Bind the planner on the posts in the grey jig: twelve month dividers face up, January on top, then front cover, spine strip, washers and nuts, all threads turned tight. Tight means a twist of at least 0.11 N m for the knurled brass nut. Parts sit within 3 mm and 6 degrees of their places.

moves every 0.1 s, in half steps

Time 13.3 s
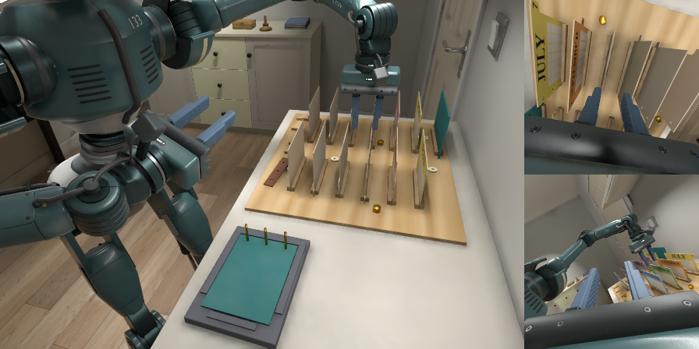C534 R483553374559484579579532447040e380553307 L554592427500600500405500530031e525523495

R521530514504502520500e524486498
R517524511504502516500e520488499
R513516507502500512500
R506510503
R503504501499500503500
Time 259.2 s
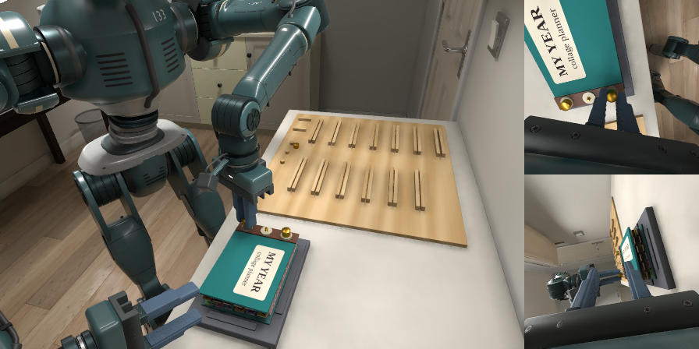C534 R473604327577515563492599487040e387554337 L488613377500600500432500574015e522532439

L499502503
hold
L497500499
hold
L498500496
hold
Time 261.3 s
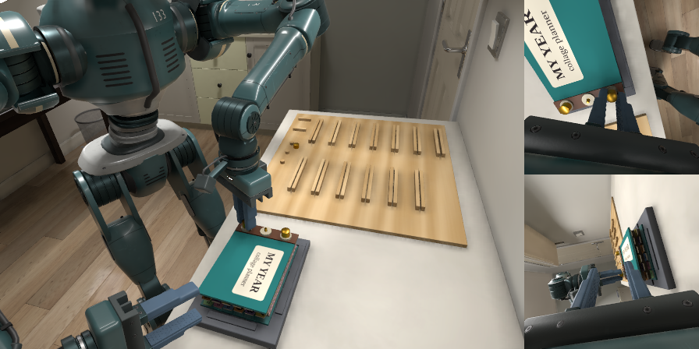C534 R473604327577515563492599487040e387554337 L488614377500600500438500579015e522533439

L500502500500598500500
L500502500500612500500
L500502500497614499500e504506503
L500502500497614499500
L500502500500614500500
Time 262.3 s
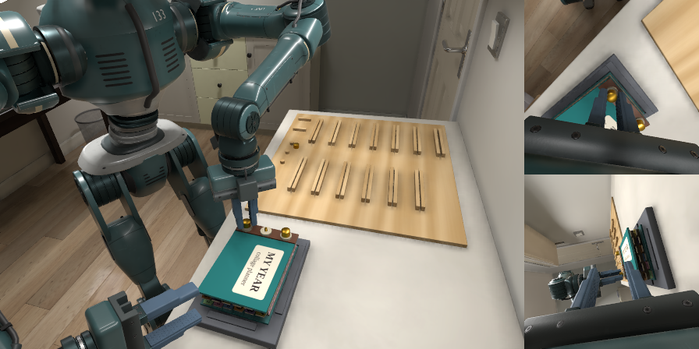C534 R473604327577515563492599487040e387554337 L488614377500600499598500520015e523538440

L501502502502616499500e500502500
L501502502500616500500
L501502502500614500500
L503502501500614500500
L503502501502614499500
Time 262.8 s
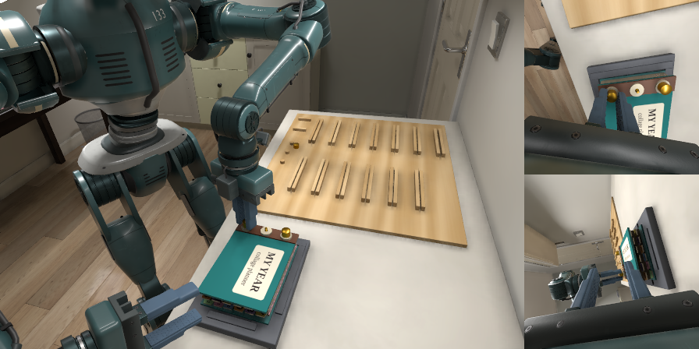C534 R473604327577515563492599487040e387554337 L488614377500600499574499433015e523539440

L503502501502616499500
L503502501502616499500
L503502501500614500500
L503502501500614500500
L503502501500616500500e499502498
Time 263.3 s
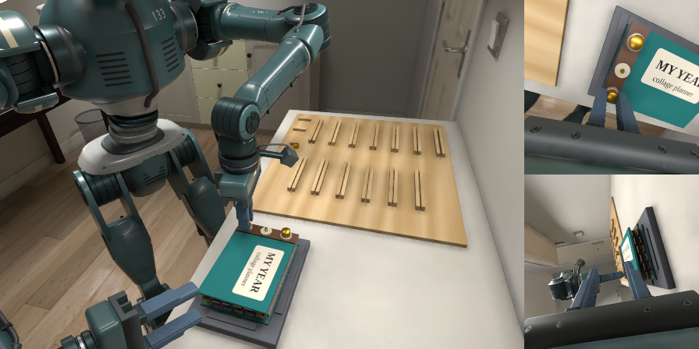C534 R473604327577515563492599487040e387554337 L488614377500600500470500405015e524541441

L504502498500614500500
L504502498499614498500
L504502498499614498500
L504502498499614498500
L502502499499610498500
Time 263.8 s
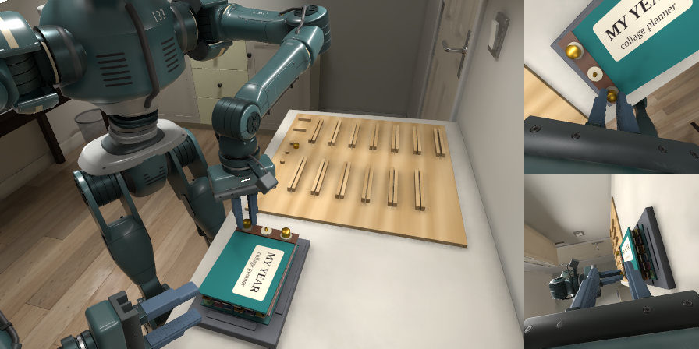C534 R473604327577515563492599487040e387554337 L488614377500600500405500468015e524542441

L502502499499592498500
L501502497499570498500
L501502497500540500500
hold
L501502497499502498500
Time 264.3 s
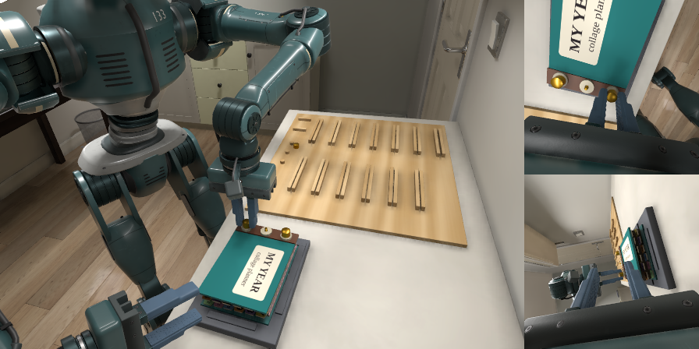C534 R473604327577515563492599487040e387554337 L488614377500600501405499530015e524543441

hold
L501502497498496501510
L501502497498482501507e501494502
L502502499499464498500
L500498500501432497500
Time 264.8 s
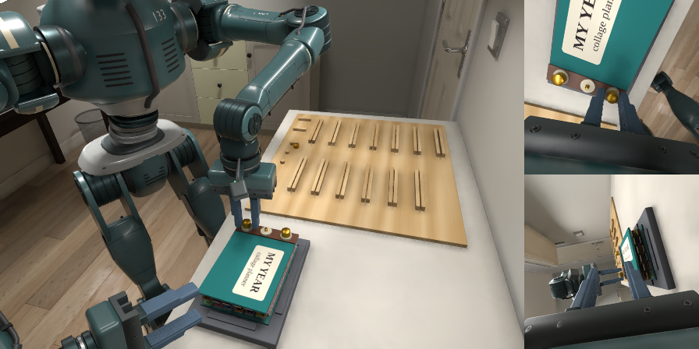C534 R473604327577515563492599487040e387554337 L488614377500600500402500518022e524542441

L499498498500402500500
L499498498500388500500
L500500500500384500500
L500500500500386500500
L500500500499386503500e500492500
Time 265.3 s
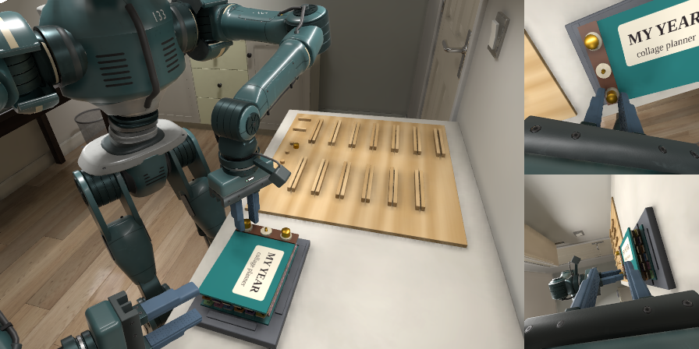C534 R473604327577515563492599487040e387554337 L488614377501600500428501430022e524541440

L500500500499384503500
L500500500500386500500
L500498500502386499500
L500498500500386500500
L500500500500384500500
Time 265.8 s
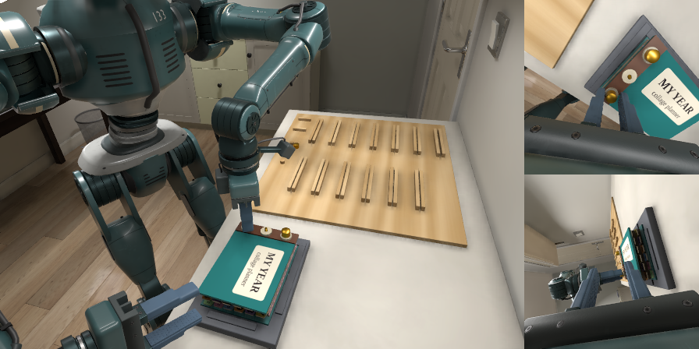C534 R473604327577515563492599487040e387554337 L488614377500600500524500403022e523540440

L500500500501384502500
L500500500501384502500
L500500500500384500500
L500500500500384500500e496486497
L498500501500384500500
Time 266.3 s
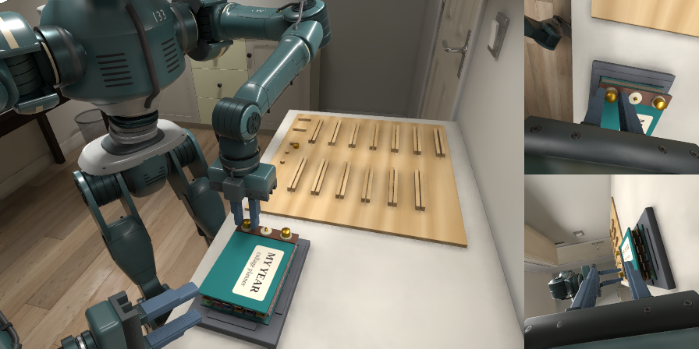C534 R473604327577515563492599487040e387554337 L488614377500600500596500472022e523538440

L500498500500384500500
L500500500500386500500
L500500500501386502500
L500500500501386502500
L500500500500384500500
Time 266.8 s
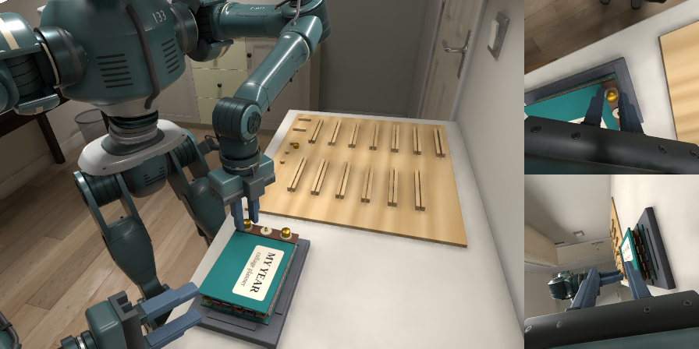C534 R473604327577515563492599487040e387554337 L488614377500600500573500568022e523536440

L500500500500386500500
L500500500500384500500
L500500500500384500500
L500500500501384502500
L500500500501390502500
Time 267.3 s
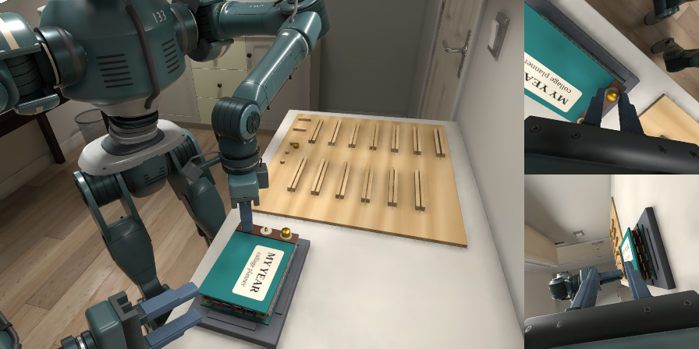C534 R473604327577515563492599487040e387554337 L488614377500600500478500598022e522534440

L500500500500406500500
L500500500500430500478
L500500500500478500500
L500500500500522500500
L500500500500566500500e499498498
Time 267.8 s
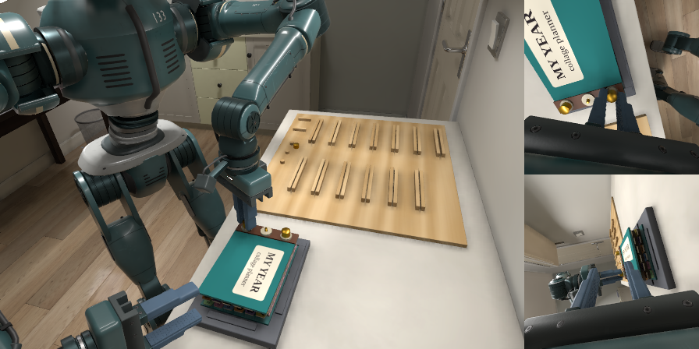C534 R473604327577515563492599487040e387554337 L488614377500600500441500580015e522534439

L500500500500598500500
L500500500500612500500
L500500500499616498500
L500500500499618498500
L500502500500614500500
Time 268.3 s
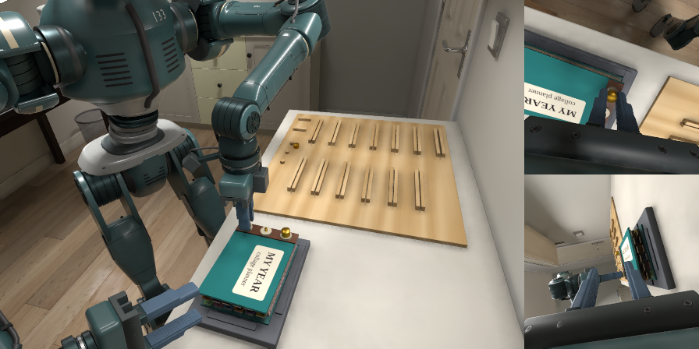C534 R473604327576515563492599487040e387554337 L488614377500600500533500594015e522535440

L502502499500614500500
L500502500499614498500
L500502500499616498500
L500502500497616499500
L502502499498616501500
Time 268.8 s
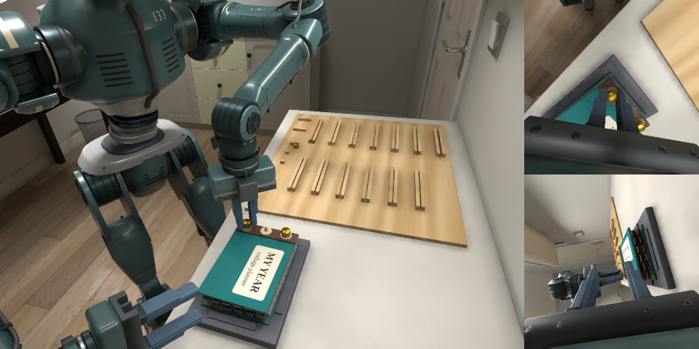C534 R473604327577515563492599487040e387554337 L488614377500600500598500520015e523538440

L502502499499616498500e500502500
L502502499499616498500
L502502499497614499500
L502502499498614501500
L502504499498618501500
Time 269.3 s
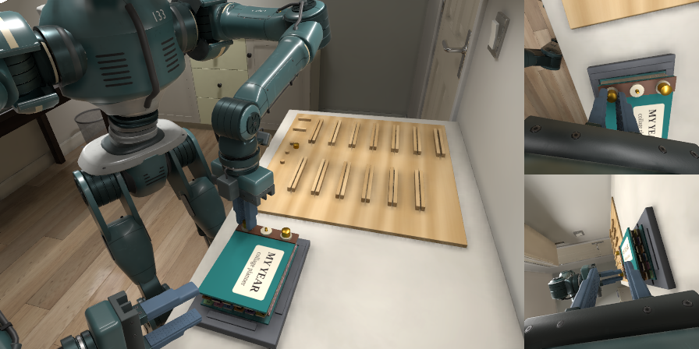C534 R473604327577515563492599487040e387554337 L488614377500600500567500426015e523540440

L502504499499618498500
L502504499499614498500
L502504499498614501500e500498500
L502504499498614501500
L502504499497614499500
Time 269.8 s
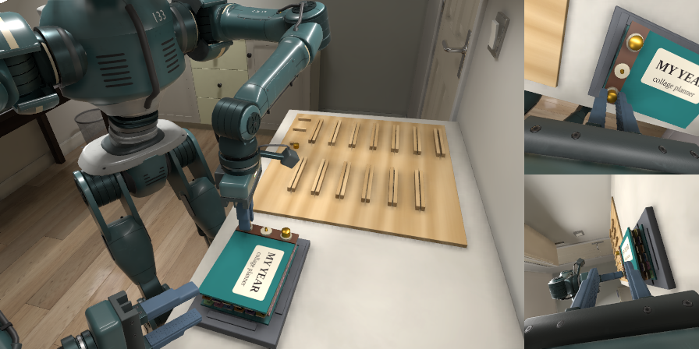C534 R473604327577515563492599487040e387554337 L488614377500600501479500402015e523540440

L502504499497616499500
L502504499498618501500
L502504499500616500500
L502504499500616500500
L502504499498612501500
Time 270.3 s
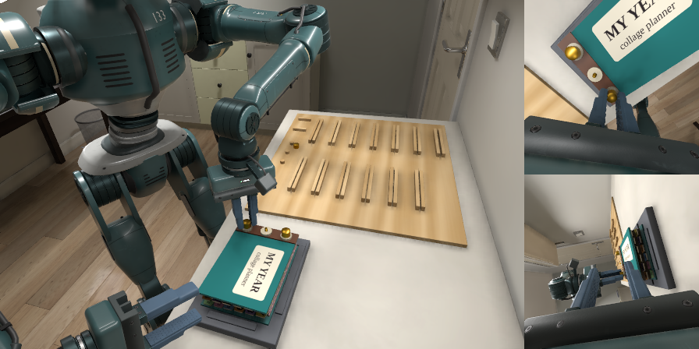C534 R473604327577515563492599487040e387554337 L488614377500600501405501469015e523542440

L502502499498594501500
L502502499498572501500
L502502499500540500500
hold
hold
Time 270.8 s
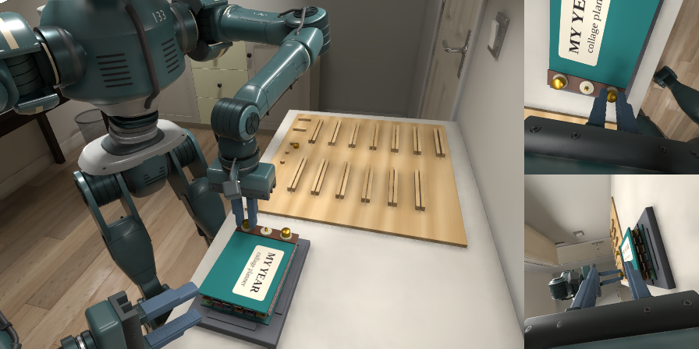C534 R473604327577515563492599487040e387554337 L488614377501600500405500532015e524542441

L502502499498500501500
hold
hold
L502502499500482500510
L502502499500462500507
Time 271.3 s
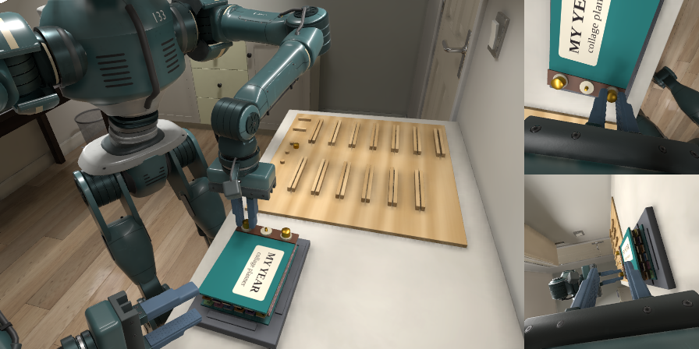C534 R473604327577515563492599487040e387554337 L488614377501600500404500529015e524542441

L502502499499430503500e499492498
L502502499499400503500
L502502499500384500500
L500502500500384500500
L498500501500384500500
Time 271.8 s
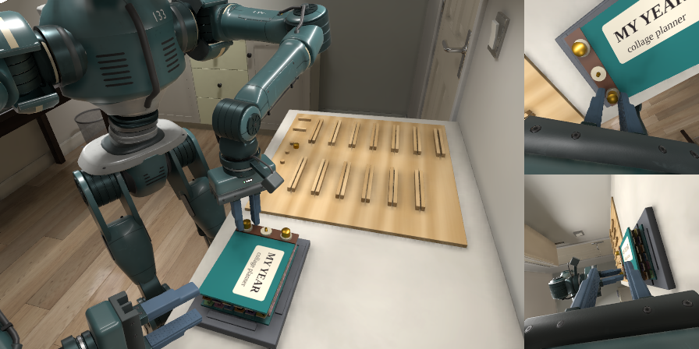C534 R473604327576515563492599487040e387554337 L489614377500600500410501457022e523541440

L498498501498384501500
L500498500499386503500
L500500500501386502500
L500500500501384502500
L500500500500384500500
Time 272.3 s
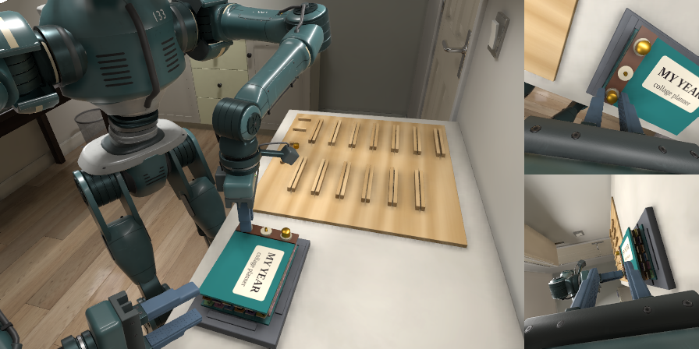C534 R473604327577515563492599487040e387554337 L488614377500600500502500400022e524541441

L500500500500384500500e495486496
L500500500500382500500
L499498498500384500500
L500498500501386502500
L500500500501386502500
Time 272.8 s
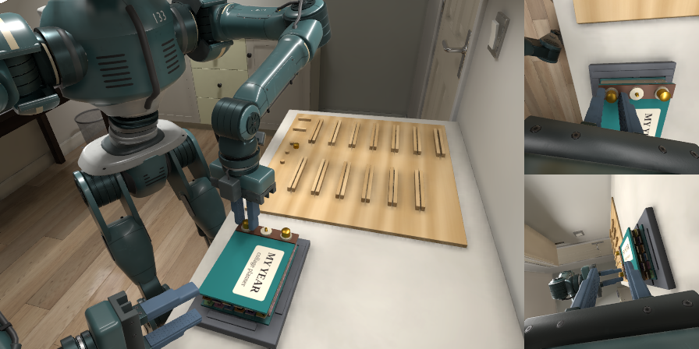C534 R473604326577515563492599487040e387554337 L488614377500600500587500452022e523538440

L500500500500384500500
L500500500500384500500
L500500500500386500500
L500500500501384502500
L499500498501384502500
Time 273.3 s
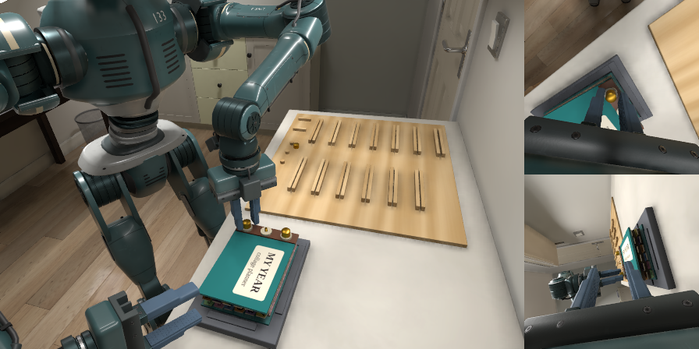C534 R473604327577515563492599487040e387554337 L488614377500600500586500551022e523537440

L500500500500384500500
L500500500500386500500
L500500500500384500500
L500500500501386502500e495486496
L500500500501386502500
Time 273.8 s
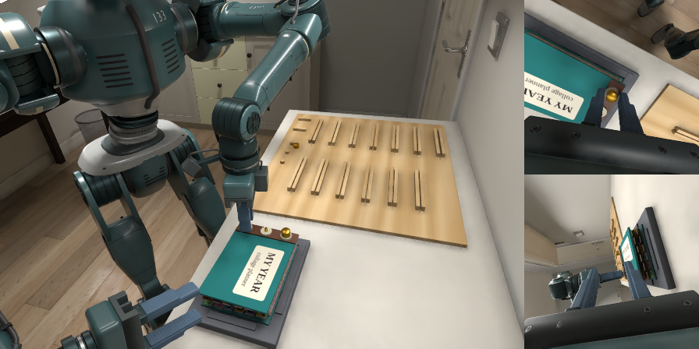C534 R473604327576515563492599487040e387554337 L488614377500600500499500600022e522535440

L500500500500390500500
L500500500502404499500
L500498500500430500478
L500500500500476500500
L500500500500522500500
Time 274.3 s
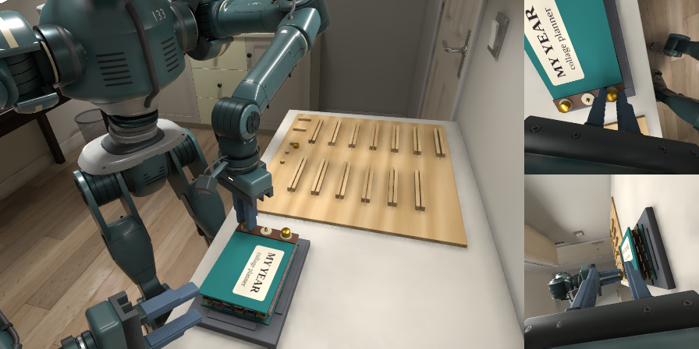C534 R473604327576515563492599487040e387554337 L488614377500600500436500576016e521533439

L500500500500568500500
L500502500500598500500
L500502500500612500500
L500502500500614500500
L500502500500616500500
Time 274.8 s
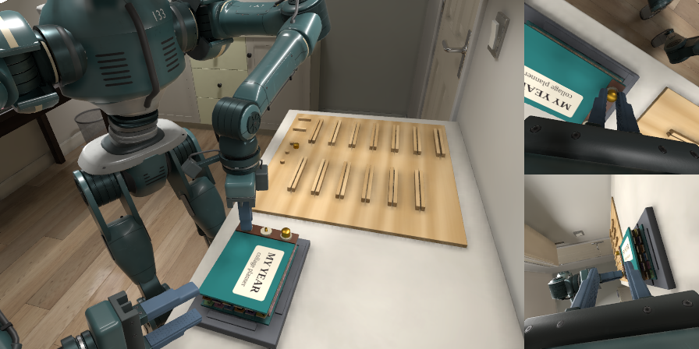C534 R473604327577515563492599487040e387554337 L488614377500600500512500599015e522535440

L500502500500616500500
L500502500499616498500
L500502500499616498500
L501502502500616500500e499502498
L501502502500616500500
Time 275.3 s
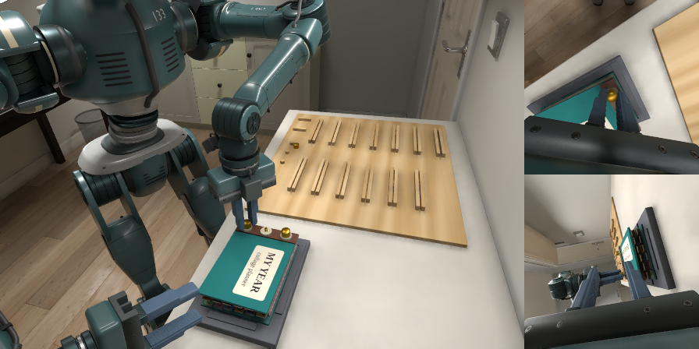C534 R473604327577515563492599487040e387554337 L488614377500600500592500539015e523538440

L501502502499614498500
L501504502499616498500
L501504502499614498500
L500504500499616498500
L502504499500618500500
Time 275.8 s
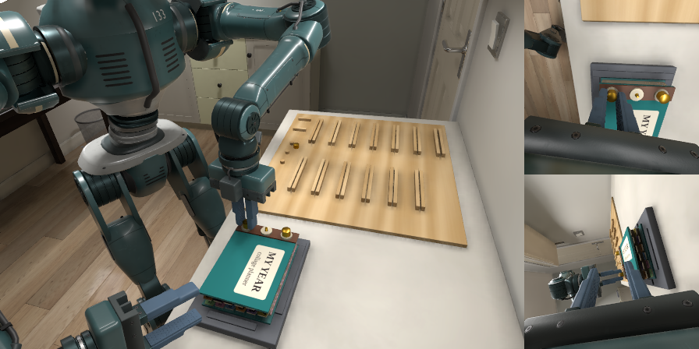C534 R473604327577515563492599487040e387554337 L488614377500600500580500440015e523539440

L502504499500616500500
L502504499497614499500
L502504499497616499500e501498502
L502504499498616501500
L502504499500616500500
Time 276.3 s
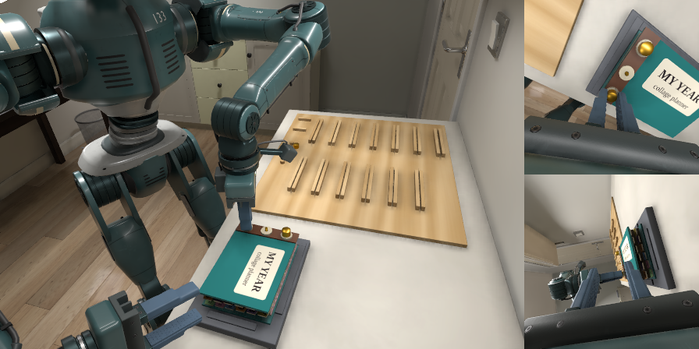C534 R473604327577515563492599487040e387554337 L488614377500600500489500401015e523540440

L502504499498614501500
L502504499498616501500
L502504499498616501500
L502504499500616500500
L502504499500616500500e499498498
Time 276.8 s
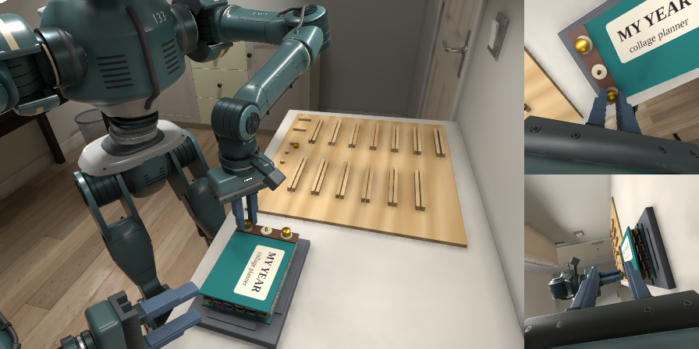C534 R473604327577515563492599487040e387554337 L488614377500600500413501450015e524542441

L502504499498612501500
L502504499498594501500
L502504499500572500500
L502504499500540500500
hold
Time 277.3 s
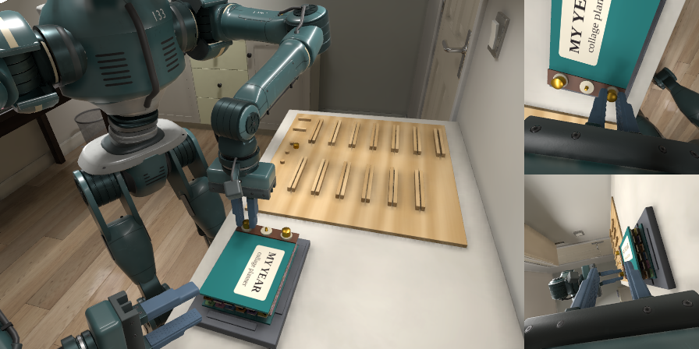C534 R473604327576515563492599487040e387554337 L488614377501600500405501531015e524541441

hold
hold
L502504499501482502510
L502504499501460502507
L502504499500426500500
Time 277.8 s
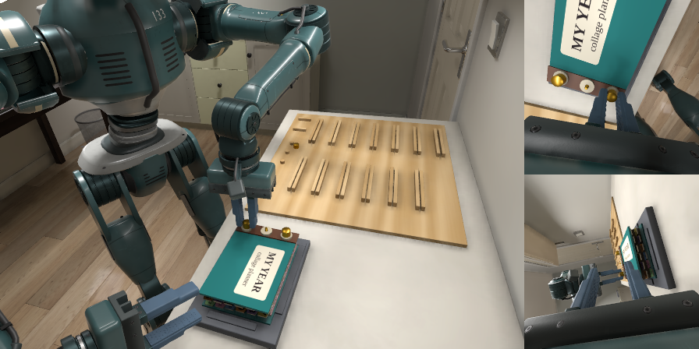C534 R473604327577515563492599487040e387554337 L488614377500600500402500520015e524542441

L502502499500398500500
L502502499499382503500
L502502499499376503500
L502502499501378502500
L499500498500378500500e495488496
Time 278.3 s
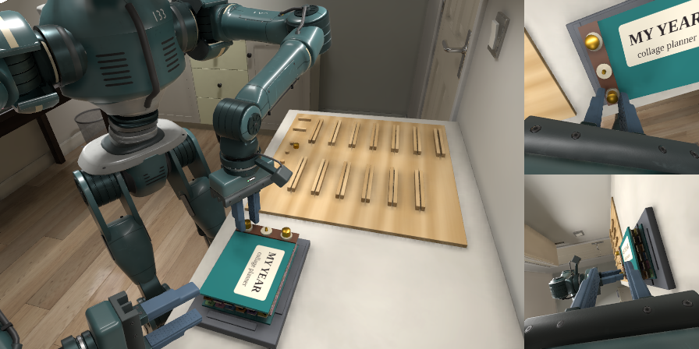C534 R473604327577515563492599487040e387554337 L489614377500600500430500428022e524542441

L497498499500380500500
L498498501500380500500
L500498500501380502500
L500500500501382502500
L500500500500382500500
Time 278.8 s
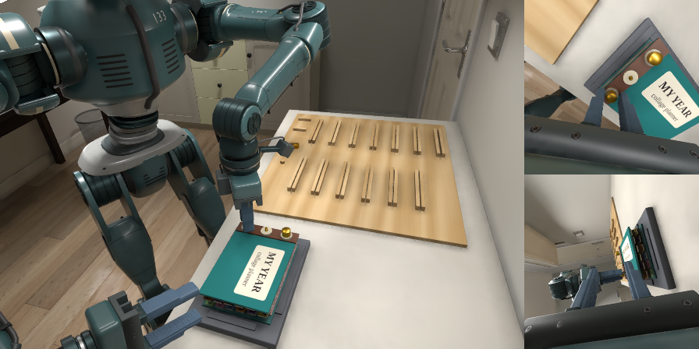C534 R473604327577515563492599487040e387554337 L488614377500600500531500405022e523540440

L500498500500380500500
L500498500500382500500
L500500500500382500500
L500500500500380500500
L500500500500380500500
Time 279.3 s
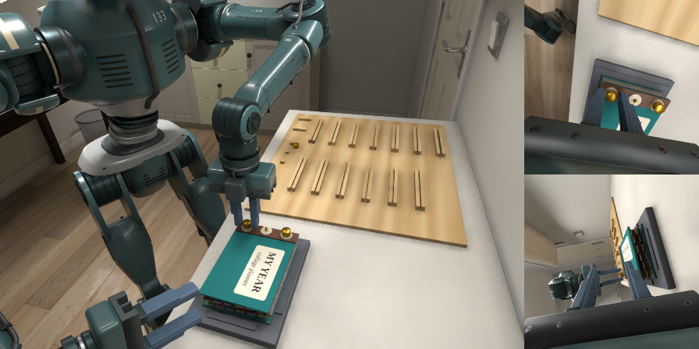C534 R473604327577515563492599487040e387554337 L488614377500600500598500482022e523539440

L500500500500380500500
L500500500500380500500e495486496
L500500500501380502500
L500500500501382502500
L500502500500400500500
